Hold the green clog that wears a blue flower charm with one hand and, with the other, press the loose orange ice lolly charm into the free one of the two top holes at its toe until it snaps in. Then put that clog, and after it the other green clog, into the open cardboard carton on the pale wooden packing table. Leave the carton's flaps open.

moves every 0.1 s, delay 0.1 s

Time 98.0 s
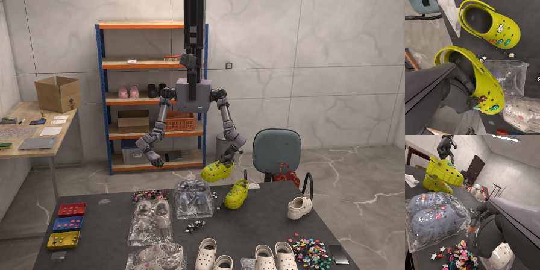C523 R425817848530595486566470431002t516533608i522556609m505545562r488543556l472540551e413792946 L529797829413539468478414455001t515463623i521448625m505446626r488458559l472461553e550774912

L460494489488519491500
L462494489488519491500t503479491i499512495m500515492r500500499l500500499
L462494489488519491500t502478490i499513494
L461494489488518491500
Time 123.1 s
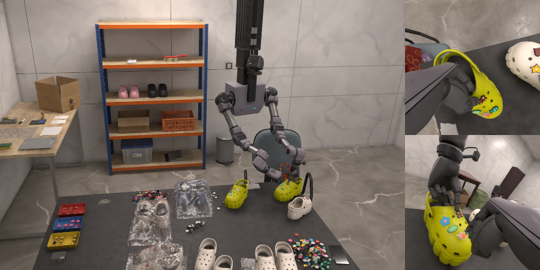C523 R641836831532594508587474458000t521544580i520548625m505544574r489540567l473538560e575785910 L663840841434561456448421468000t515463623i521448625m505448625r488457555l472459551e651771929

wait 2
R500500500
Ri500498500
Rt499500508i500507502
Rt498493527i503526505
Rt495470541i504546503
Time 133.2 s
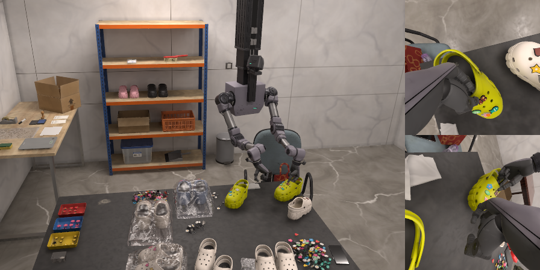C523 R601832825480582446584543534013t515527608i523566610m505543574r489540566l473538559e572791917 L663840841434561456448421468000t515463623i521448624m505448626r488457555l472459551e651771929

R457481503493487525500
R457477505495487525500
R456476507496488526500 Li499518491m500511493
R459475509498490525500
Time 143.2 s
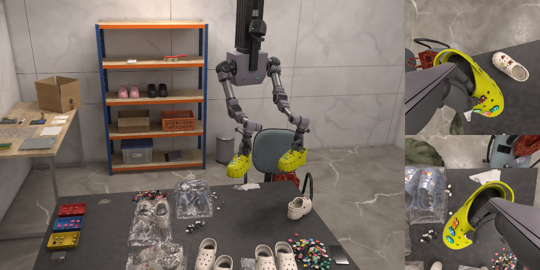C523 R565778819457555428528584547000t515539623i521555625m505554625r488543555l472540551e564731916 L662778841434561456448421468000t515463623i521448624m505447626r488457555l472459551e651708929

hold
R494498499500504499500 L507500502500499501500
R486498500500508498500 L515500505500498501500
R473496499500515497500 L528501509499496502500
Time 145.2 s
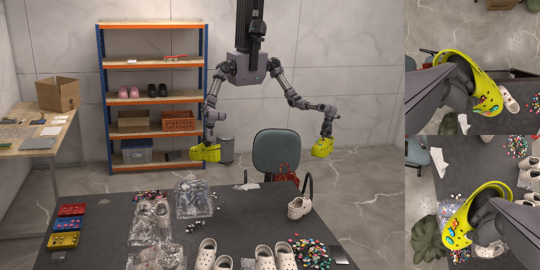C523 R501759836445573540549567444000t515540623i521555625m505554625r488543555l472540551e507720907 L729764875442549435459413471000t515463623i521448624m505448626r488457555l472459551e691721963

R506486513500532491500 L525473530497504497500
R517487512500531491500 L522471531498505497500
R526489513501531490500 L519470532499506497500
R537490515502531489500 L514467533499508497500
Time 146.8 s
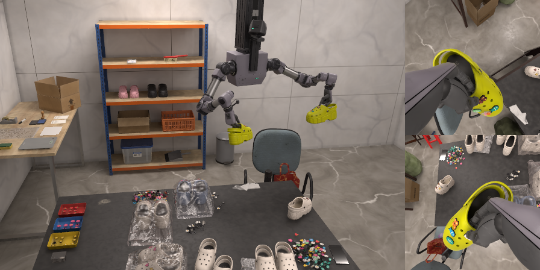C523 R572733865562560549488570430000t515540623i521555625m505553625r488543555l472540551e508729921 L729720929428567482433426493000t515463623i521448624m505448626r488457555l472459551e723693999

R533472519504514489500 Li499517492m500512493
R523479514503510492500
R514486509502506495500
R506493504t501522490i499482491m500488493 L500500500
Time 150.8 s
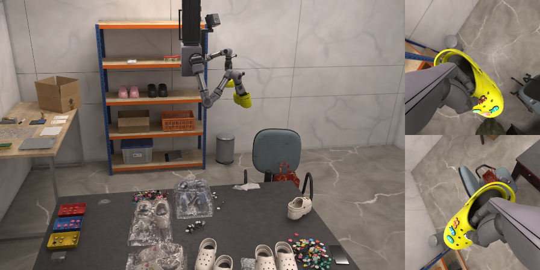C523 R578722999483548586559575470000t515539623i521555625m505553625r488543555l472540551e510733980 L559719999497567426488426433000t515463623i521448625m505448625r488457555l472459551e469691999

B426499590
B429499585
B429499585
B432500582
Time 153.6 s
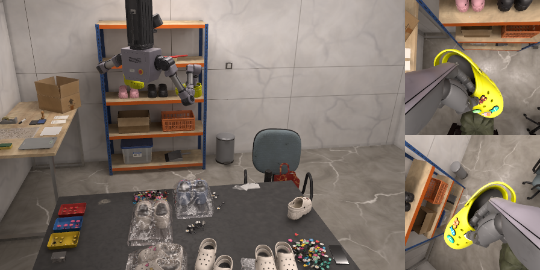C523 R468721999420548537559575530000t515539623i521555625m505553625r488543555l472540551e472733994 L333720999558567454547426451000t515463623i521448624m505448625r488457555l472459551e271692999

B501505501
B501510502
B502516503
B502521504
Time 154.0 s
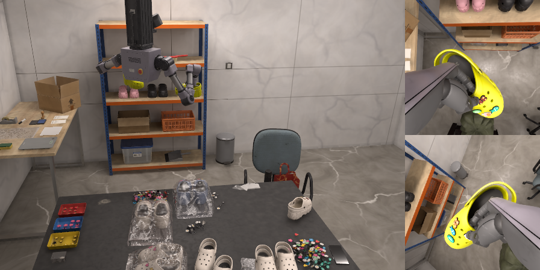C523 R465721999420548537559575530000t515539623i521555625m505553625r488543555l472540551e469733996 L330720999558567454547426452000t515463623i521448624m505448625r488457555l472459551e268692999

B503526505
B503532506
B504537507
B505541508
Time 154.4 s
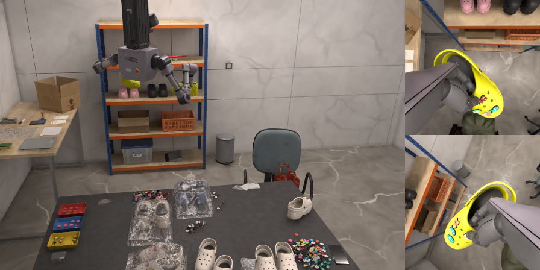C523 R455721999420548536558575531000t515539623i521555625m505553625r488543555l472540551e459733999 L318720999559567455548426452000t515463623i521448624m505448625r488457555l472459551e256692999

Ri498480490 B505546509
B505550510
B506555511
B507559511
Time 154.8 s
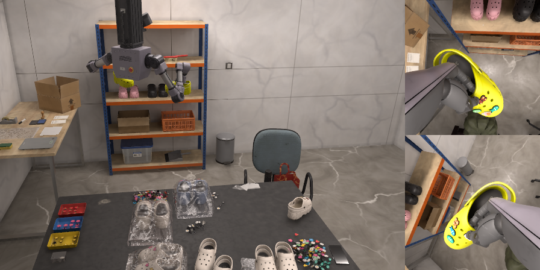C523 R437721999419548534558575532000t515539624i521555625m505553625r488543555l472540551e442733999 L298720999560567456549426454000t515463623i521448624m505448625r488457555l472459551e237692999

B507561511
B507565512
B507568513
B507570514
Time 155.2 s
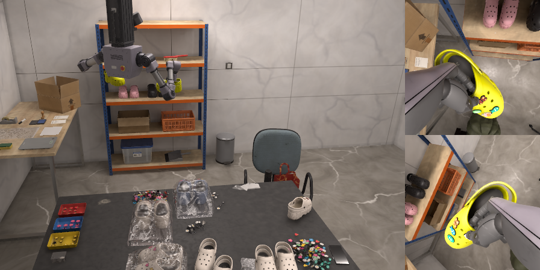C523 R412721999418548531556575534000t515539624i521555625m505553625r488543555l472540551e420733999 L271720999561567459551426455000t515463623i521448624m505448625r488457555l472459551e212692999

B507573514
B508575515
B508577515
B508577515
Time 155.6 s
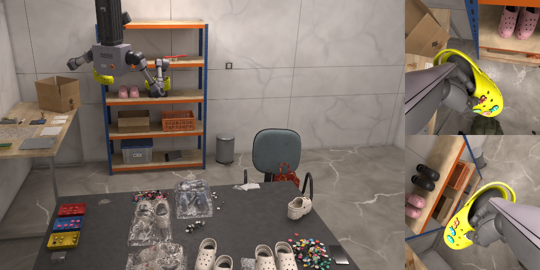C523 R382721999417548527555575536000t515539624i521555625m505553625r488543555l472540551e394733999 L239720999563567461552426457000t515463623i521448624m505448625r488457555l472459551e181692999

B508578515
B508579515
B508579515
B508578515
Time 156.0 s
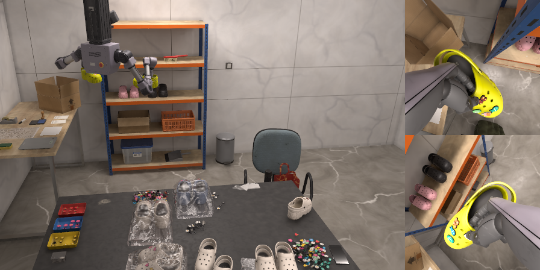C523 R350721999415548524553575539000t515539624i521555625m505553625r488543555l472540551e365733999 L204719999565567464554426460000t515463623i521448624m505448625r488457555l472459551e149692999

B508577515
B508575514
B508574514
B508573514
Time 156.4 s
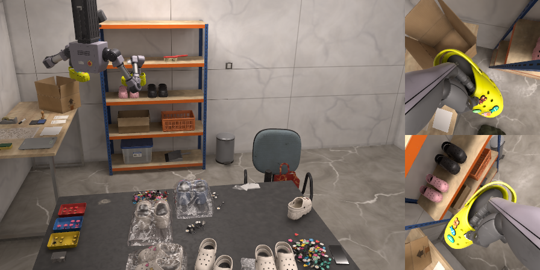C523 R318721999415548520552575541000t515539624i521555625m505553625r488543555l472540551e336733999 L170720999566567467556426462000t515463623i521448624m505448625r488457555l472459551e118692999

B507571514
B507568513
B507564512
B507560512
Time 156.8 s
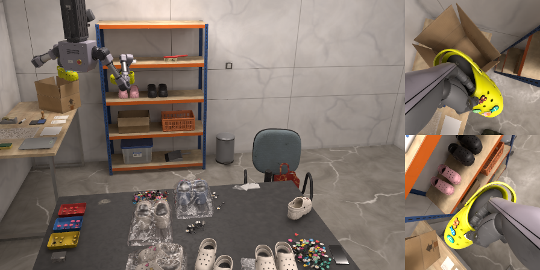C523 R287721999414548517550575543000t515539624i521555625m505553625r488543555l472540551e309733999 L138720999567567469557426464000t515463623i521448624m505448625r488457555l472459551e089692999

B506558511
B505554510
B505549509
B505545509
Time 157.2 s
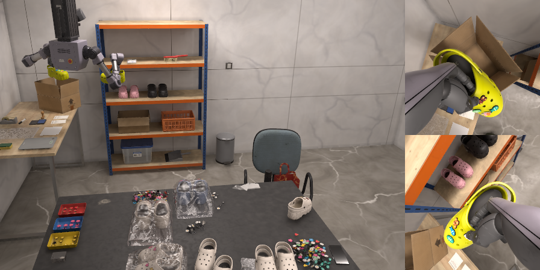C523 R265721999413548514549575544000t515539624i521555625m505553625r488543555l472540551e292733999 L114719999568567471558426466000t515463623i521448624m505448625r488457555l472459551e071692999

B505540508
B504536507
B504531506
B503526505
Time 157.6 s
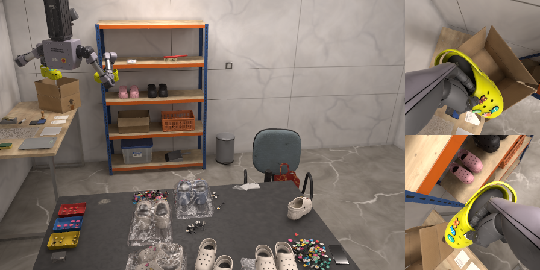C523 R245721999413548512548575546000t515539624i521555625m505553625r488543555l472540551e273733999 L094720999569567473559426467000t515463623i521448624m505448625r488457555l472459551e050692999

B502520504
B501515503
B501510502
hold
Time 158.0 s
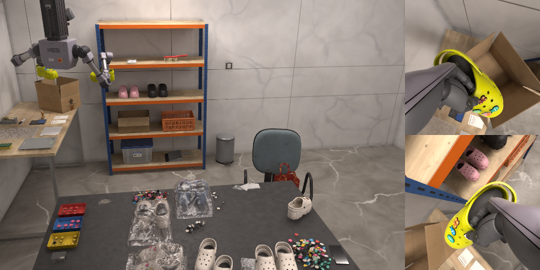C523 R236721999413548511547575546000t515539624i521555625m505553625r488543555l472540551e266733999 L084720999569567474560426468000t515463623i521448624m505448625r488457555l472459551e043692999

hold
hold
hold
hold
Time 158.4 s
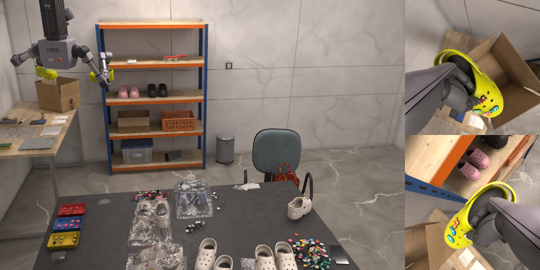C523 R236721999413548511547575546000t515539624i521555625m505553625r488543555l472540551e266733999 L084720999569567474560426468000t515463623i521448624m505448625r488457555l472459551e043692999

L506499498501501500500
L514500496501502500500
L522507494501503501500
L525516494501503500500
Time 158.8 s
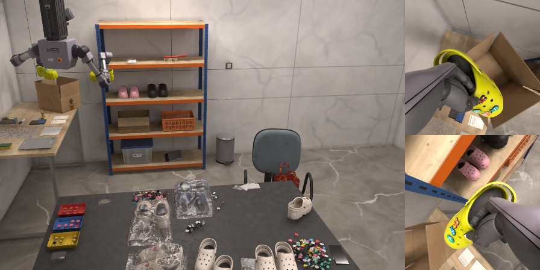C523 R235721999413548511547575546000t515539624i521555625m505553625r488543555l472540551e266733999 L088720999569568473559427466000t515463623i521448624m505448625r488457555l472459551e045695999

L519529496499502500500
L508540499497501500500
L501546502496500500500
L499546502496500499500
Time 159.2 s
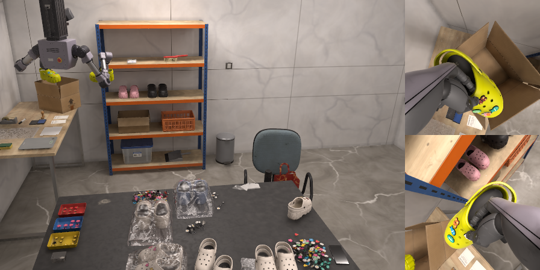C523 R235721999413548511547575546000t515539624i521555625m505553625r488543555l472540551e266733999 L094733999568567470558426466000t515463623i521448624m505448625r488457555l472459551e055710999

L499546503496500500500
L500546503497500500500
L501545502498500500500
L500543501498500501500
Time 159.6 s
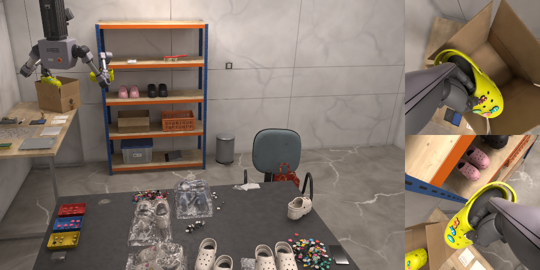C523 R236721999413548511547575546000t515539624i521555625m505553625r488543555l472540551e266733999 L094752999569564466557423470000t515463623i521448624m505448625r488457555l472459551e066721999

L500543501498500501500
L501541501
L500541501
L501540501500499501500
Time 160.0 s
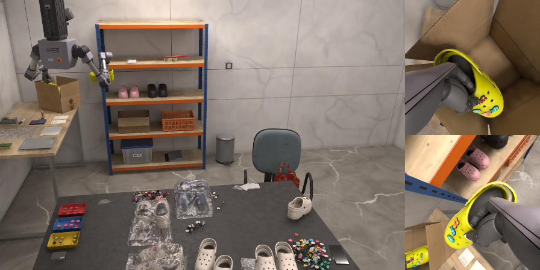C523 R235721999413548511547575546000t515539624i521555625m505553625r488543555l472540551e266733999 L094770999569563464557423472000t515463623i521448624m505448625r488457555l472459551e076728999

L501541501
L501540501500500501500
L500540500499500502500
L501539500
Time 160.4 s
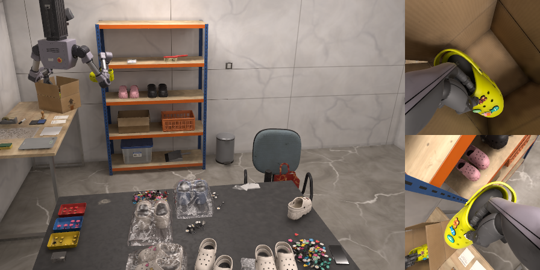C523 R235721999413548511547575546000t515539624i521555625m505553625r488543555l472540551e266733999 L094787999568563464557423473000t515463623i521448624m505448625r488457555l472459551e084732999

L501533500
L500527501
L500521501
L500518501
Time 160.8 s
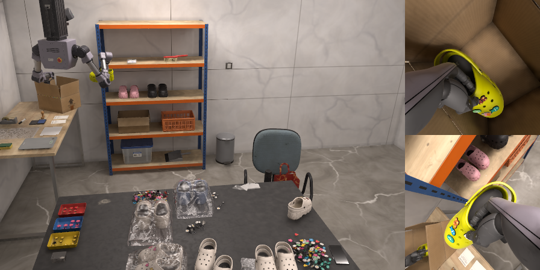C523 R235721999413548511547575546000t515539624i521555625m505553625r488543555l472540551e266733999 L094800999568564464558423474000t515463623i521448624m505448625r488457555l472459551e089733999

L500514500
L500511500
L500507500
hold
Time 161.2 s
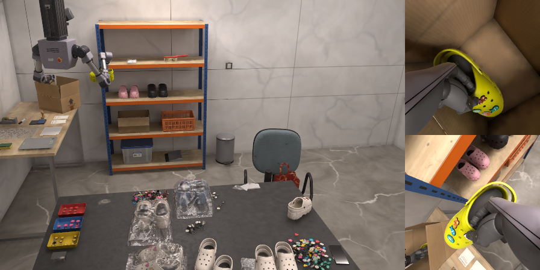C523 R235721999413548511547575546000t515539624i521555625m505553625r488543555l472540551e266733999 L095806999568564464558423474000t515463623i521448624m505448625r488457555l472459551e091733999

hold
hold
L498501501t501483494i499513494m500509495
L497502501t500494498i500504498m500503498
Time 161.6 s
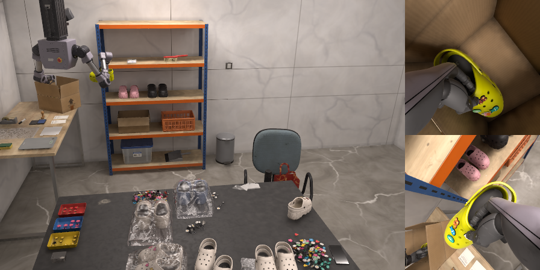C523 R235721999413548511547575546000t515539624i521555625m505553625r488543555l472540551e266733999 L094807999568564464559423474000t515463623i521448624m505448625r488457555l472459551e091733999

L497502502t500501500i500499500m500499500
Rt502521491i498479490m500489494 L497502502
Lt500501500
L498500501t500501500i500500499m500500499
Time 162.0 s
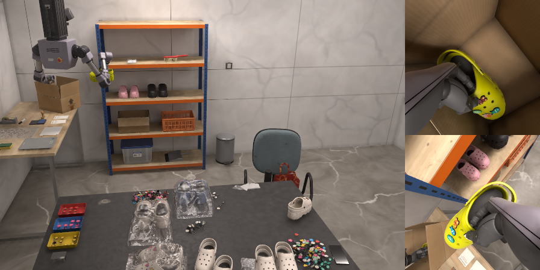C523 R235721999413548511547575546000t515539624i521555625m505553625r488543555l472540551e266733999 L093808999568564464559423474004t515464623i521445625m505445626r488457555l472459551e091732999

L496497502501500502500t500504500i500498499m500498499
L494493503502500504500t500508500i501491500m500492499r500501503l500501502
L493487504502500505500t500511501i501487500m500486499r500503506l501502505
L493483504502500504500t500511501i502484500m500484498r500503507l501502506
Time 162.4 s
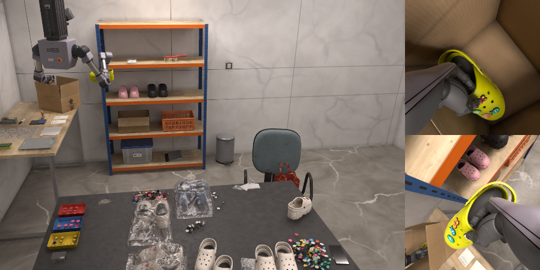C523 R235721999413548511547575546000t515539624i521554625m505552625r488543555l472540551e266733999 L091806999565567465561426472016t515470623i522439625m505439626r488458557l472460552e090732999

L495475503501500503500t500506501i501491500m500490499r500501506l500502505
L499469500t500502500i500498500m500498500r500500504l500501503
L501465499500500499500t500499500m500503501r500500503l500500502
L502463499i500502501l500500501
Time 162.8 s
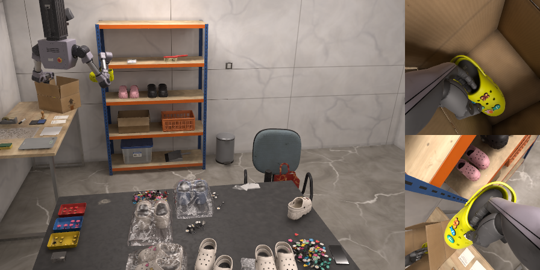C523 R235721999413548511547575546000t515539624i521554625m505552625r488543555l472540551e266733999 L090795999563570466564429471035t515477624i523428625m505428625r489460565l473463558e086732999

L503458498499500497500
L505453498499500496500
L504449497499501496500
L505449496499501496500
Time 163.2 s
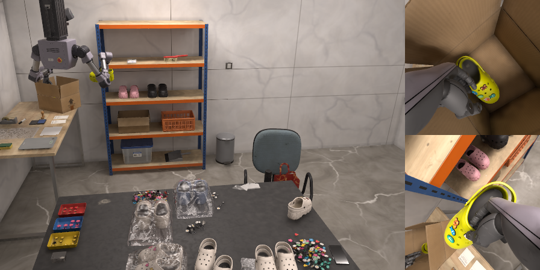C523 R235721999413548511547575546000t515539624i521554625m505552625r488543555l472540551e266733999 L091777999565568466562427472032t515476624i523430626m505430625r489460566l473462559e078729999

L505448497500500496500
L504447497501500496500
L502447497502500497500
L501446497503500498500
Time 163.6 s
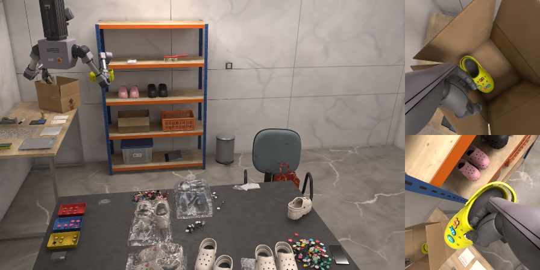C523 R235721999413548511547575546000t515539624i521554625m505552625r488543555l472540551e266733999 L093756999568566467559424471032t515476624i523430626m505430625r489460566l473462559e066721999

L500446498503500499500
L501447498504501500500
L502446499505501499500
L506448499505502498500
